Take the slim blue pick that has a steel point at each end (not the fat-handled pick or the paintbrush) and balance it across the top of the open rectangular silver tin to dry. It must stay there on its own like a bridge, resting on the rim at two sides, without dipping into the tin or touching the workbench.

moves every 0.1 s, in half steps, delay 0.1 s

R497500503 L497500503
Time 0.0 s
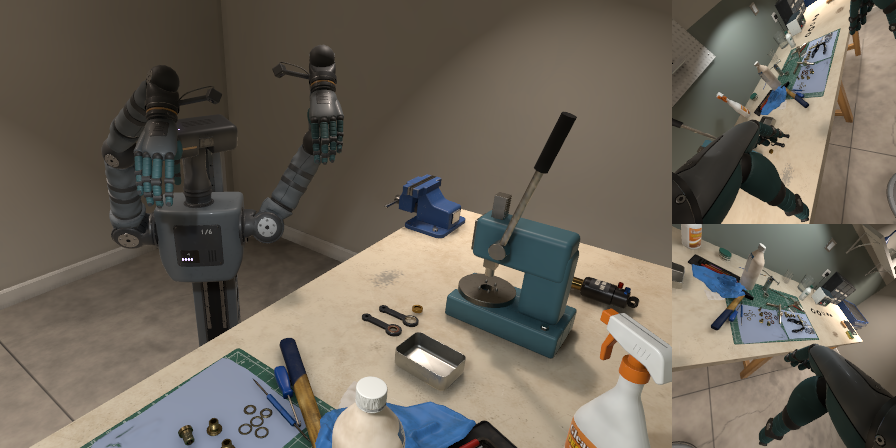C525 R419589478500600500510500401096t515488623i521606624m504606625r487607622l472604602e373585529 L490582528500600500489500599096t515512623i521394624m504394625r487393622l472396602e487591581

R497498503
R497496503e502496499
R498492501e500490500
R498486501e500486500 Le512496511
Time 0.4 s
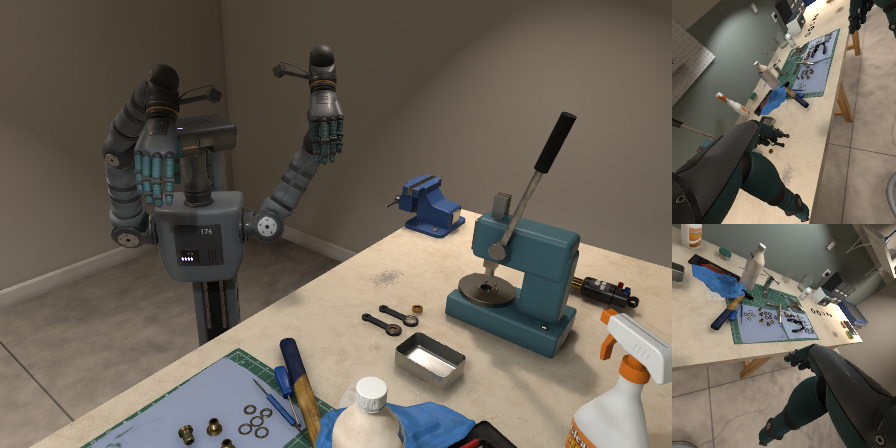C525 R419588478500600500510500401096t515488623i521606624m504606625r487607622l472604602e373585529 L490582528500600500489500599096t515512623i521394624m504394625r487393622l472396602e487591581

R497482503e502482499 Le513496512
R497478503e502480499 Le516494513
R497474503e502476499 Le519494516
R497470503e502470499 Le520492517
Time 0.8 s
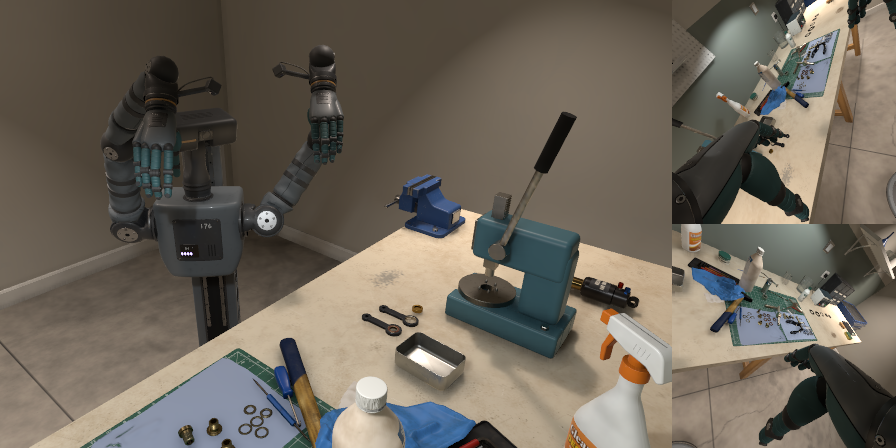C525 R419584478500600500510500401096t515488623i521606624m504606625r487607622l472604602e373581529 L490582528500600500489500599096t515512623i521394624m504394625r487393622l472396602e490590584

R497468503e500468500 Le523492517
R497464503e500466500 L498502501e524492516
R498462501e502462499 Le524490516
R498460501e502460499 L497500503e523490514
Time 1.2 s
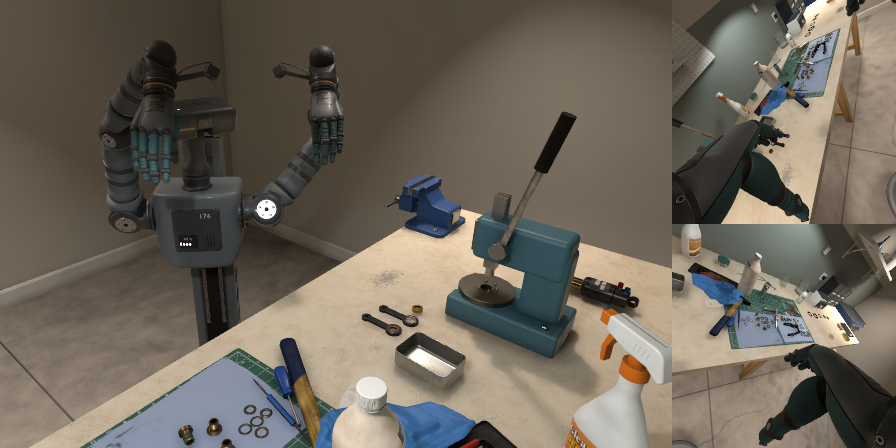C525 R419576478500600500510500401096t515488623i521606624m504606625r487607622l472604602e373574529 L490582527500600500489500599096t515512623i521394624m504394625r487393622l472396602e495588587

R497460503e502460499 Le523490512
R497458503e504462499 Le523492509
R496456501e507462499 Le522492507
R497456503e508462501 Le522492507
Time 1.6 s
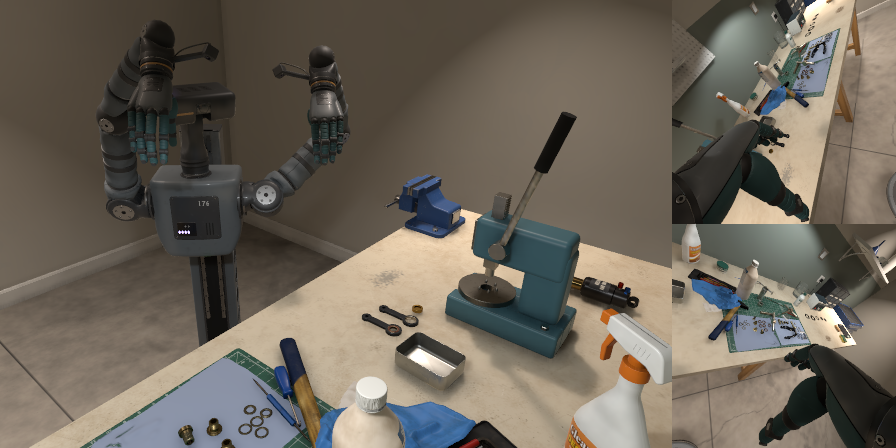C525 R419568478500600500510500401096t515488623i521606624m504606625r487607622l472604602e374565529 L490582528500600500489500599096t515512623i521394624m504394625r487393622l472396602e500586590

R497456503e508462501 Le522492504
R497456503e507462499 Le521492503
R497458503e506462498 Le521492500
R497460503e504462499 Le521494500
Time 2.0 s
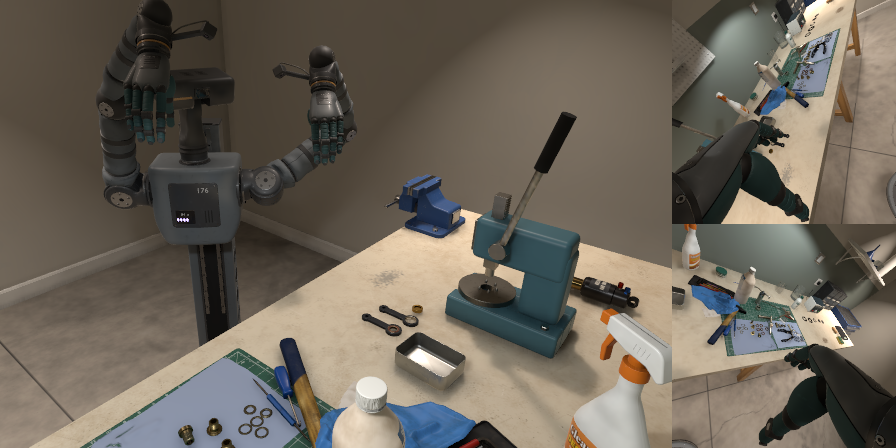C525 R419557478500600500510500401096t515488623i521606624m504606625r487607622l472604602e375556529 L490582528500600500489500599096t515512623i521394624m504394625r487393622l472396602e504584591

R497462503e500460500 L497498503e521496497
R497464503e494458500 Le522496494
R497466503e489456499 Le522498492
R497470503e492462499 Le519498491
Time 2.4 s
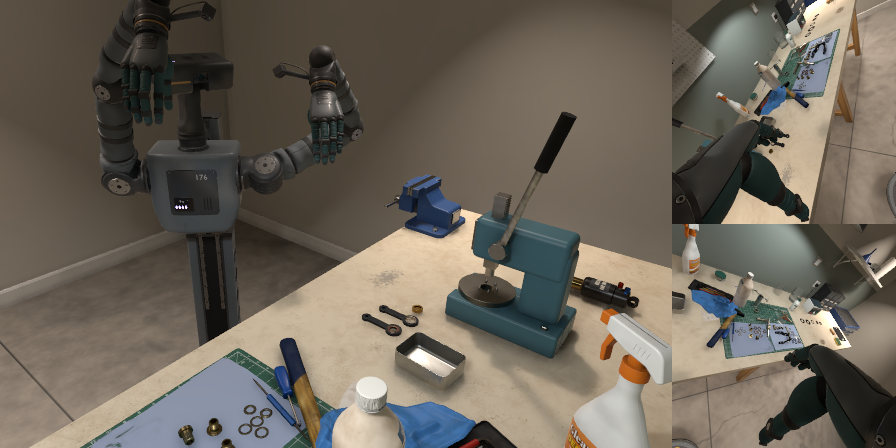C525 R419549478500600500510500401096t515488623i521606624m504606625r487607622l472604602e374547529 L490582528500600500489500599096t515512623i521394624m504394625r487393622l472396602e509582591

R497474503e499472498 Le515500490
R497478503e503480500 Le512500492
R497480503e504484499 Le509500492
R497484503e504488499 L497496503
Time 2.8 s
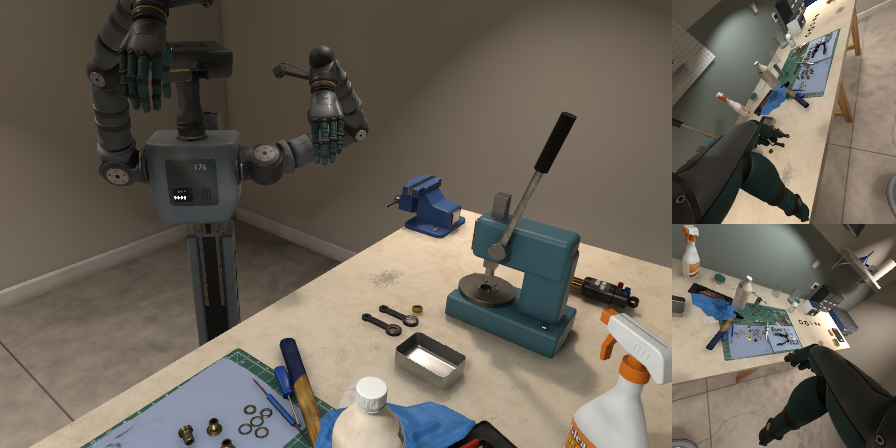C525 R419543478500600500510500401096t515488623i521606624m504606625r487607622l472604602e373540529 L490582528500600500489500599096t515512623i521394624m504394625r487393622l472396602e512582589

R497490503e503492500
hold
hold
hold
Lm500501500
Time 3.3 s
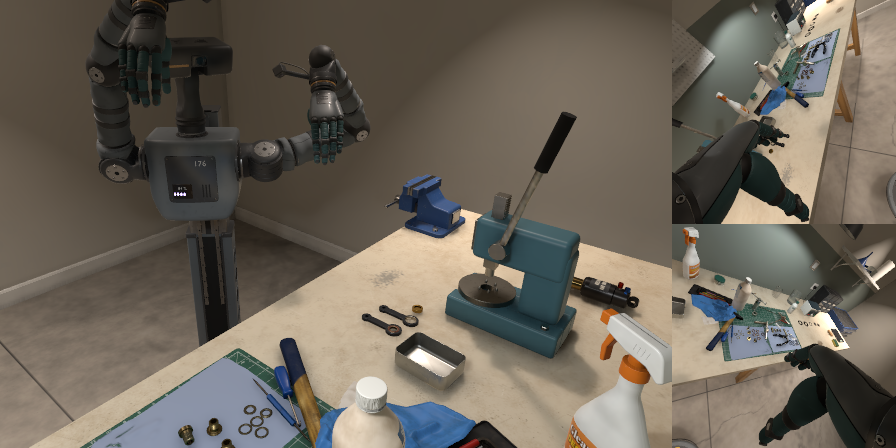C525 R419542478500600500510500401096t515488623i521606624m504606625r487607622l472604602e373538529 L490582528500600500489500599096t515512623i521394624m504394625r487393622l472396602e513582588

Li498500500m500515500r500508501l500501501
Li496500500m500547485r500538496l502520507
Li495500500m501554465r502563471l505552498
Lm502540454r502552451l507562471
Li498500500m502517465r502525452l505540452
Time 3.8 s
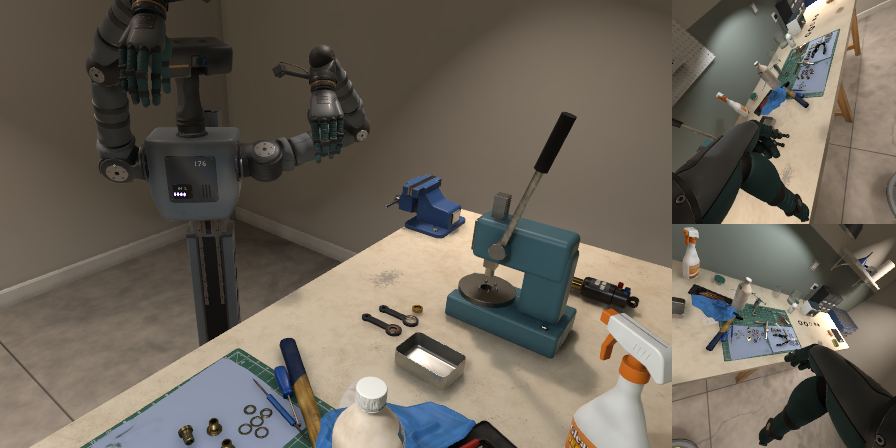C525 R419542478500600500510500401096t515488623i521606624m504606625r487607622l472604602e373538529 L490582528500600500489500599080t515512623i517394624m504440609r487435615l474421609e513582588

Lr501504474l502512464
Ll500500485
Ll501500498
L498504501500502500500t500495501i500505501r500500498l500499497
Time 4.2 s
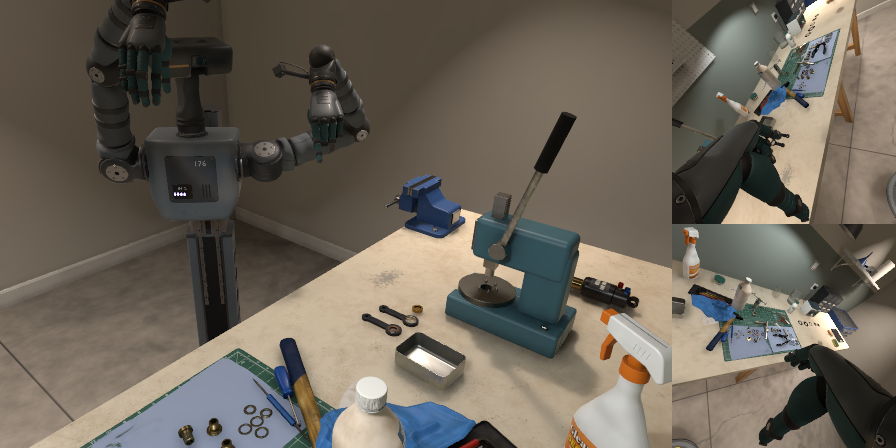C525 R419542478500600500510500401096t515488623i521606624m504606625r487607622l472604602e373538529 L490582528500600500489500599071t515512623i515395624m506457575r490460568l479462563e513582588

L498514501499506498500t500489501i500511501l500499497e508520493
L499528498499510498500t500488501i500512501r500500499e509530495
L499540493499512498500t500489499i500512495e508538501
L496552483499514498500t500490494i500513487e502536511
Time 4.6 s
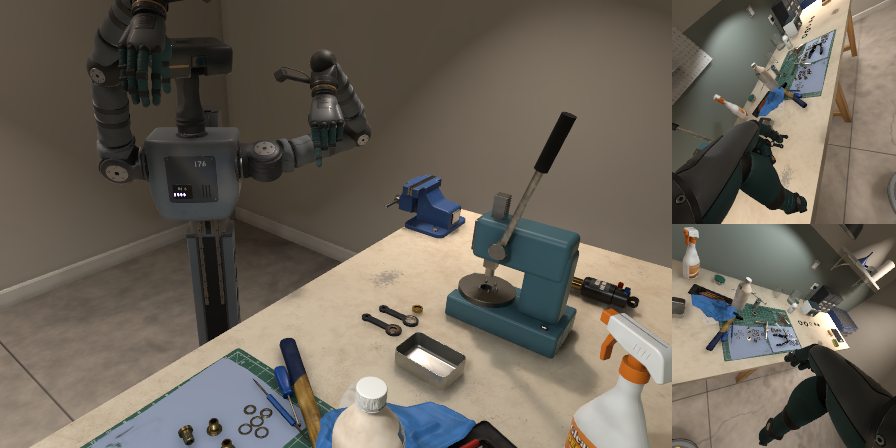C525 R419542478500600500510500401096t515488623i521606624m504606625r487607622l472604602e373538528 L490585527500600500493500600056t515502624i515405625m506457575r490460566l478461560e515586588

L492562472497516497500t500488486i500513483e494530524
L492568457497516497500t501489484i501510488
L489570438499516498500t501491488i502510495
L483566422499514498500t501489494i501510499
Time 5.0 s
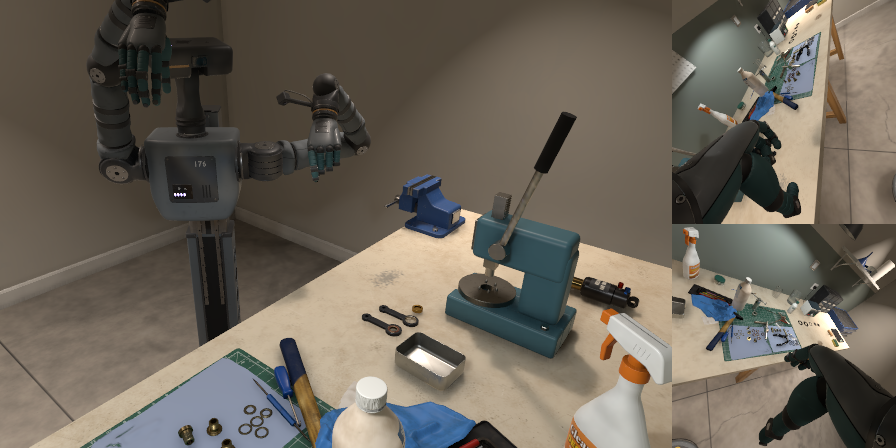C525 R419542478500600500510500401096t515488623i521606624m504606625r487607622l472604602e373538529 L490599520502600498505502600032t516487612i516423609m506457575r490460566l478461560e514593591

L478558411499514498500t500490498i501512500
R496500501 L477548406499516498500t501489500i501511500
L476540402496516498500i501505500
L476536399496514498500t501495500i501504500
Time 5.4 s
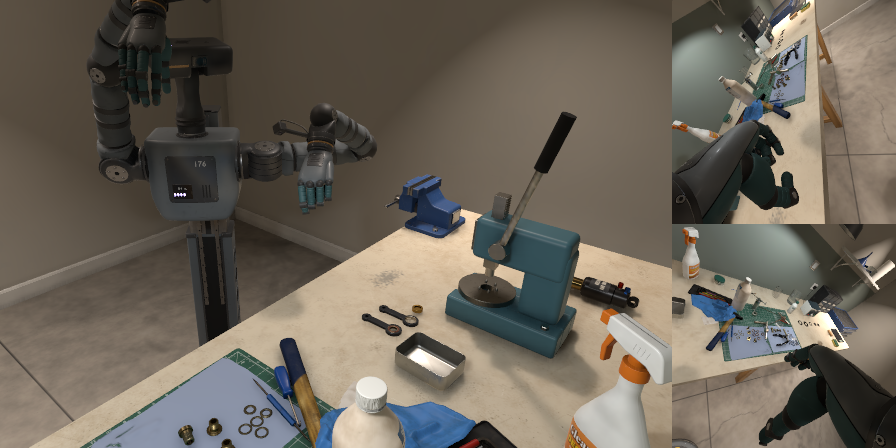C525 R419542478500600500510500401096t515488623i521606624m504606625r487607622l472604602e373538528 L486612501502600498517502598013t517475606i518437608m506457574r490460566l478461560e519594577

L476532399497514497500t500494500i500502500
L475528398499514498500t500501498i501505498m500500499r500500499l501500499e495536388
L473526396497514500500t500502500i500501500m500499500r500500501
L475524398496514498500t500498500i500499500r500500501
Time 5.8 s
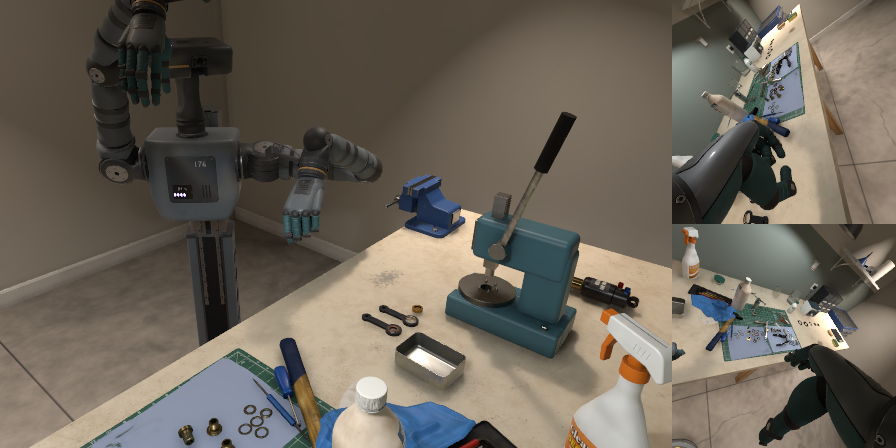C525 R419542478500600500510500401096t515488623i521606624m504606625r487607622l472604602e373537529 L481619479503600496529503596004t517468606i518441608m506457574r490460566l479461560e520601553

L473524399497514497500t500495498i500504498m500500499r500500499l500500499
L475526398497514497500t500499500i500499500m499500500r500499500l500500501
L475528398497514500500t500499500i500501500m499500500l500500501
L476530399497514500500t500500501i500497501m500500501r500500501
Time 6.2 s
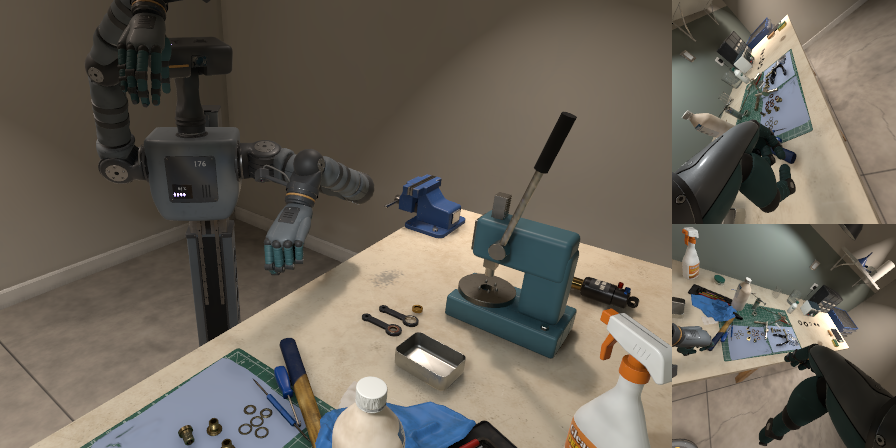C525 R419542478500600500510500401096t515488623i521606624m504606625r487607622l472604602e373537529 L475625456504600494540503592001t518466605i519443606m506457573r490460566l479461559e513607532

L477534401497514497500
L477540406497514497500
L479542415497514500500
L483546428497514500500
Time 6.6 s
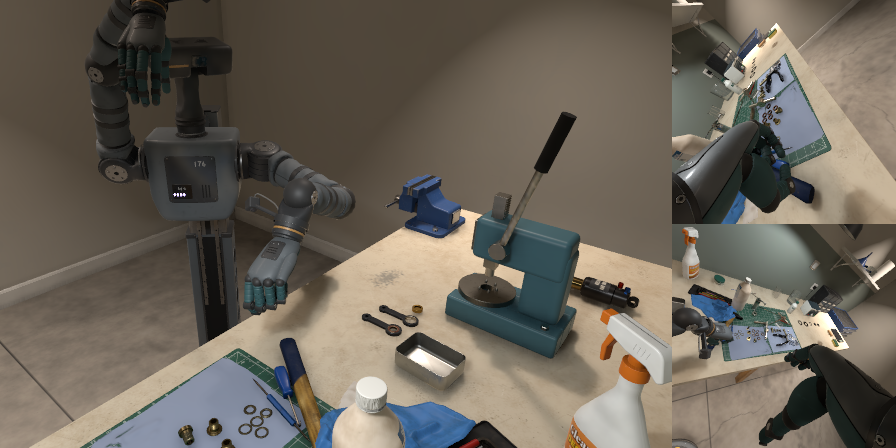C525 R419542478500600500510500401096t515488623i521606624m504606625r487607622l472604602e373537529 L470632433505600493550504586002t518466606i519440607m506457574r490460567l479461560e500609515

L487550440497516500500
L489550454499514498500
L491548468499510498500
L494544481497506500500
